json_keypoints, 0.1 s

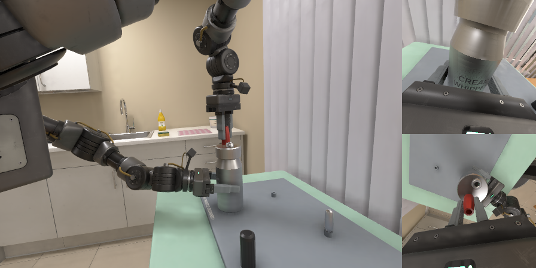R 556 -260 238, 0 0 -100, -98 20 0, 24. L 545 -282 91, 55 -83 -13, -84 -55 0, 79. Base. Camera 12 -521 339, 83 53 -16, 53 -84 -6
{"right": {"points": [555.8, -259.7, 357.6, 577.2, -264.1, 237.6, 534.0, -255.3, 237.7]}, "left": {"points": [479.4, -182.9, 105.5, 503.4, -309.6, 90.5, 586.3, -255.1, 90.5]}, "base": [0.0, 0.0, 0.000]}

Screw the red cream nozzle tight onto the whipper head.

{"right": {"points": [555.5, -260.0, 358.4, 564.0, -265.0, 238.4, 546.6, -254.9, 238.4]}, "left": {"points": [479.4, -183.1, 105.3, 507.6, -307.1, 90.4, 582.2, -258.0, 90.3]}, "base": [-0.1, 0.0, 0.000]}
